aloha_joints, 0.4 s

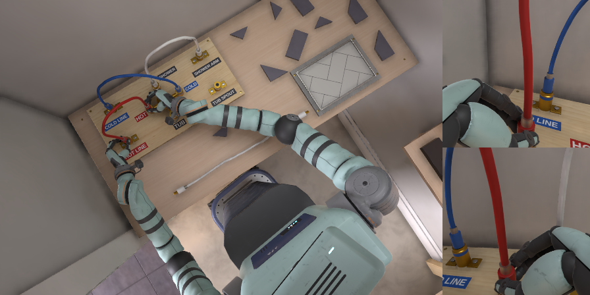R joints 51 9 -41 61 25 -39 99, 634 60 77, 24 73 -63, 96 -29 4, 11, tips 17 28 104, 18 52 106, 4 52 105. L joints 21 13 -1 93 31 -57 72, 595 200 78, 45 -61 -65, -84 -54 -8, 11, tips 18 -27 103, 18 -51 106, 5 -50 105. Torso joints 315. Base. Camera 294 19 1147, 7 -6 -100, -63 -78 0
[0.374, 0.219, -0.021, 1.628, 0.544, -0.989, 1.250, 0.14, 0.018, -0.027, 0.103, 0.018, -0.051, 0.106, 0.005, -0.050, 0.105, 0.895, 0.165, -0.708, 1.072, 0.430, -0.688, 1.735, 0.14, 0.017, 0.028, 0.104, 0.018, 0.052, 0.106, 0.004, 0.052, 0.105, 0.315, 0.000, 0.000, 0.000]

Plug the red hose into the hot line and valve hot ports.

[0.396, 0.218, -0.005, 1.636, 0.592, -1.080, 1.288, 0.00, 0.018, -0.062, 0.084, 0.016, -0.024, 0.092, 0.005, -0.036, 0.098, 0.912, 0.171, -0.703, 1.083, 0.503, -0.741, 1.727, 0.00, 0.018, 0.063, 0.084, 0.016, 0.023, 0.092, 0.004, 0.038, 0.099, 0.315, 0.000, 0.000, 0.000]
